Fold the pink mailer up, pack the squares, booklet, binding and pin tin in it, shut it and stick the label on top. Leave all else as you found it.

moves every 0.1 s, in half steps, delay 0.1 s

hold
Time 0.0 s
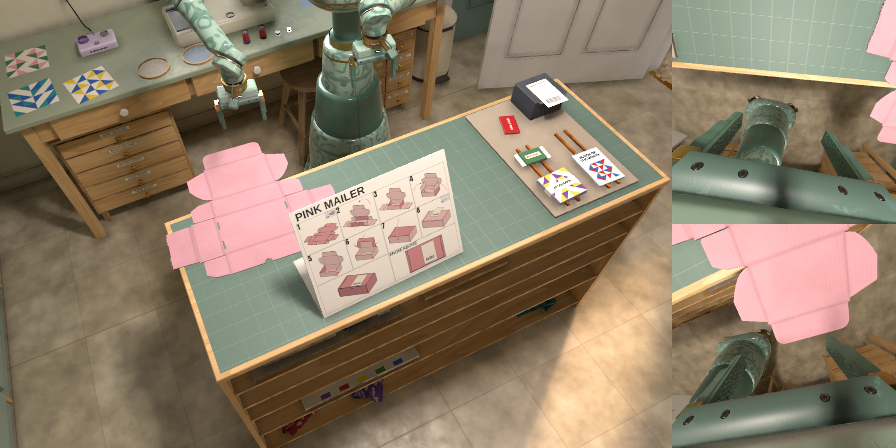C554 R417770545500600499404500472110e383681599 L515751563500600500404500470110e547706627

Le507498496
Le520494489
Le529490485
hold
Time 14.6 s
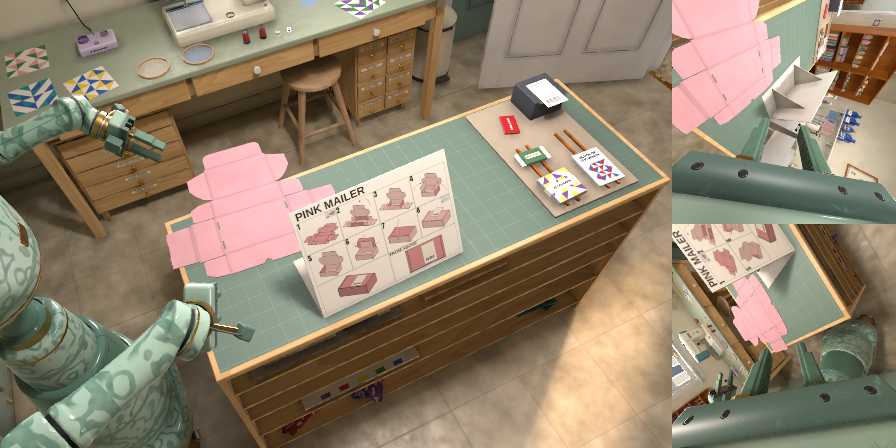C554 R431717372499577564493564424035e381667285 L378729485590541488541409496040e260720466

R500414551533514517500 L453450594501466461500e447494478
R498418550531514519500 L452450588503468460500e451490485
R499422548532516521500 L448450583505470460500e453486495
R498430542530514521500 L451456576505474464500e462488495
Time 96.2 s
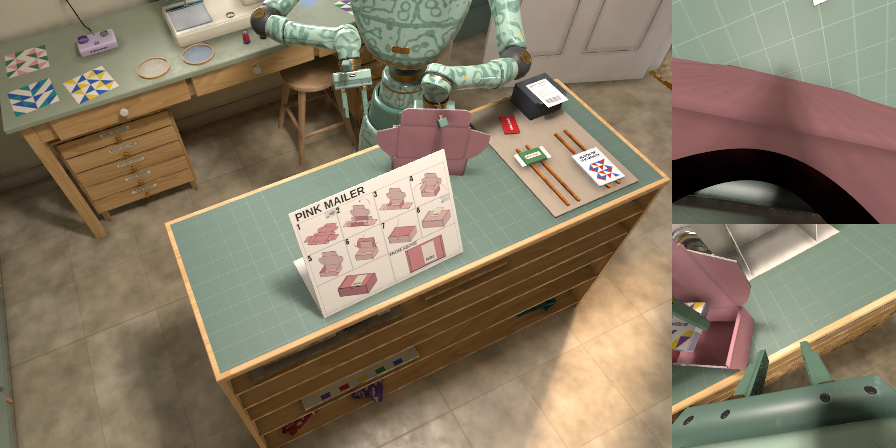C554 R501773551511574434401501485045e432737622 L556781532500600500400500509099e615743569

hold
L500510502
L501528506500498500500
L500550508
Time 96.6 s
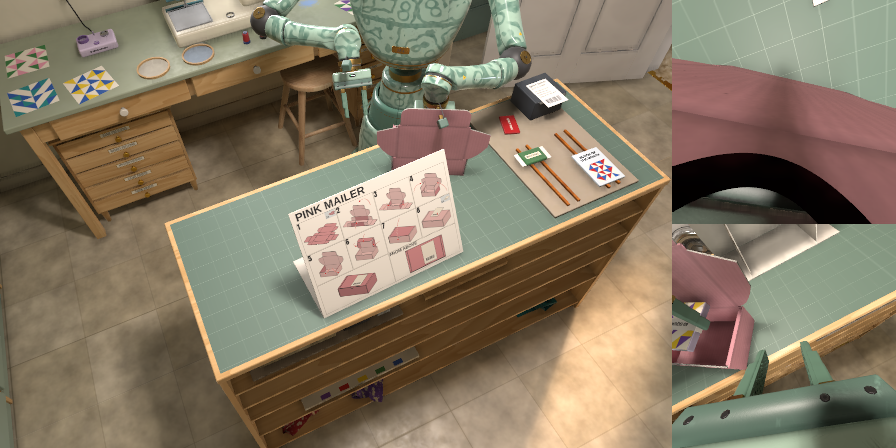C554 R500773551511574434401501485045e432737622 L555782532500600500400500509099e615745570

L501568504
L500572502498500500500
L500564502e491536529
L500546502e491526523
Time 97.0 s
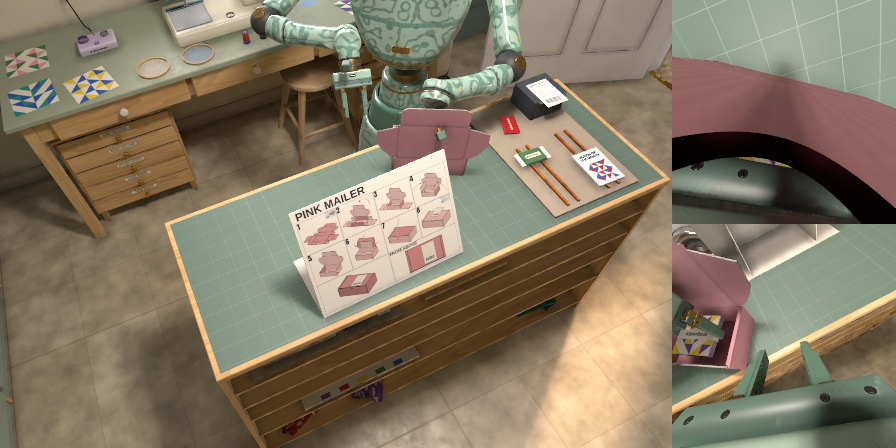C554 R500773551511574434401501485045e432737622 L555796533500600500400500508099e613752575

L500526502
L500512502500500500511
hold
hold
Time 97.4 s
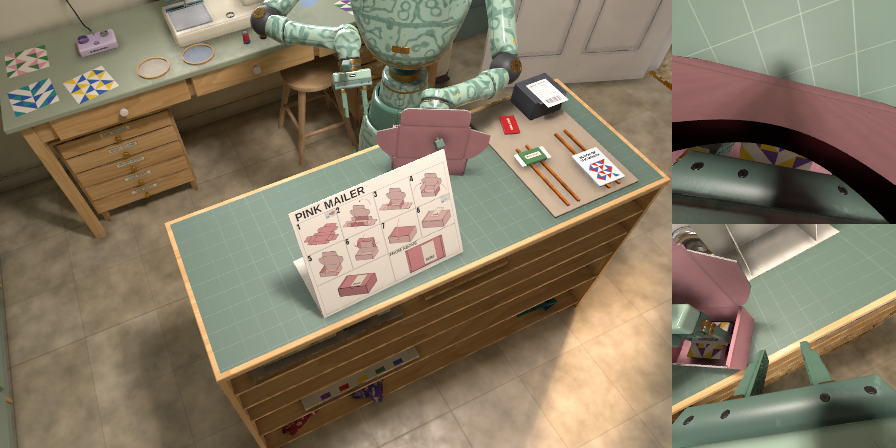C554 R500773551511574434401501485045e432737623 L555802533500600500400500508110e612754577

hold
L500498500
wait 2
L500472500
L500440502
L501406506
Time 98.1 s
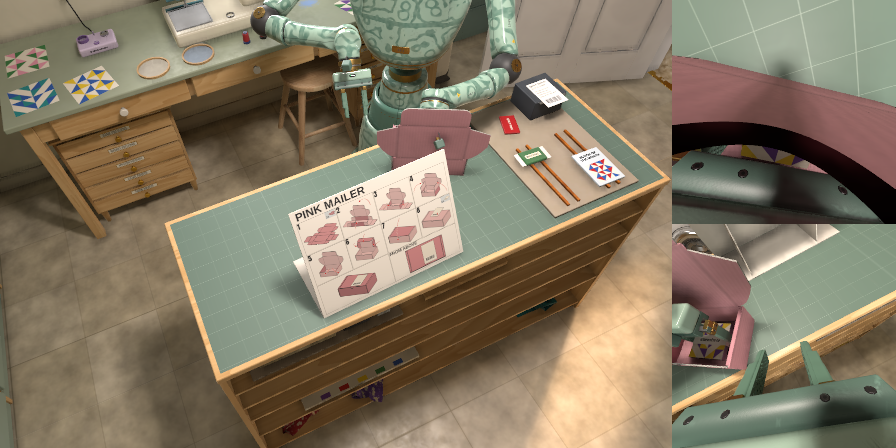C554 R500773551511574434401501485045e432737623 L555798533500600500400500508110e613752575

L509392510
L542420510501502504500
L579464510504502507500e579486511
L601492510505502505500e590500529
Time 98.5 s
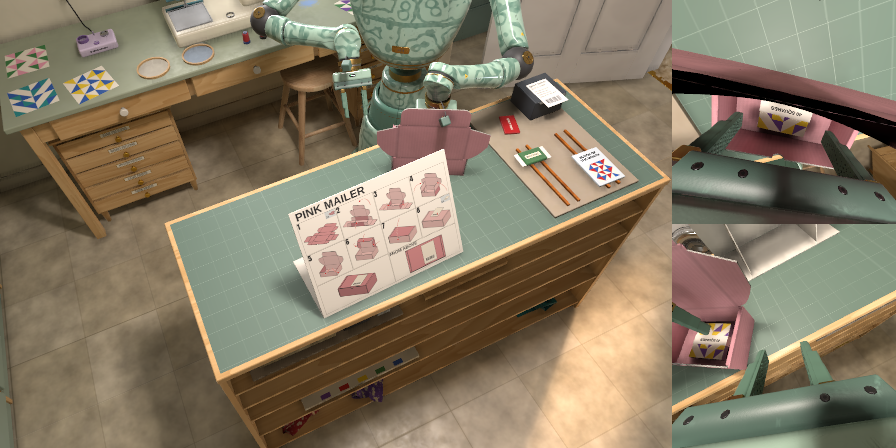C554 R500773551511574434401501485045e432737623 L561780535498600499400498509110e624744572

L607498509504504501500e591496533
L611500508e587488536
L614502505503500495500e581484538
L617502500504498491500e571480536
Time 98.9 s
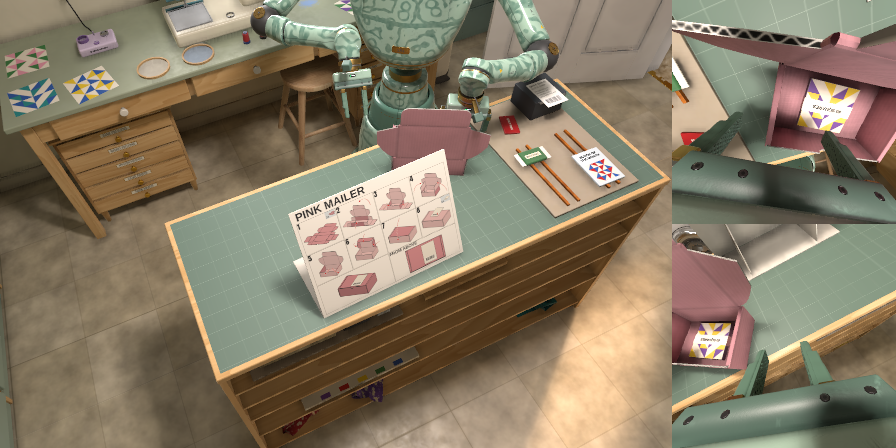C554 R500773551511574434401501485045e432737623 L584780536497600501401497511110e642742580

L615502492504496491500e561478532
L614502486504492491500e555476530
L613502482506488492500e545476526
L614502476506484492500e536478522
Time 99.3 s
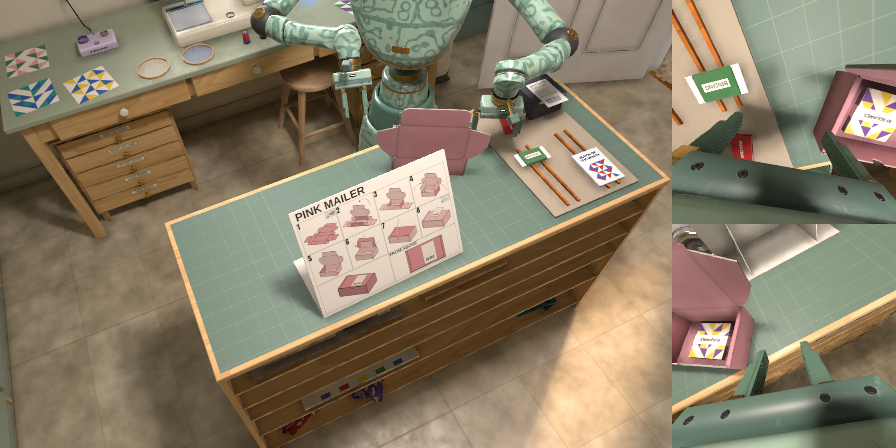C554 R500773551511574434401501485045e432737623 L608780535503600504400503507110e654738587

L613500472504482493500e529480518
L610500471503482495500e525484517
L610500471501482498500e520486514
L608500471500480498500e515488511
